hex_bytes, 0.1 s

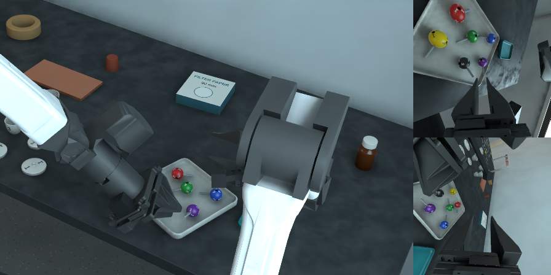R 70 711 888, -56 30 77, 7 -91 41, 38. L 7 809 839, 68 73 -9, 72 -69 -10, 18. Camera 852, 5 61 79, 100 -8 0

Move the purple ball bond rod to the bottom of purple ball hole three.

8047FA8007F78018107F07FE7F080C8087FD7FDC33
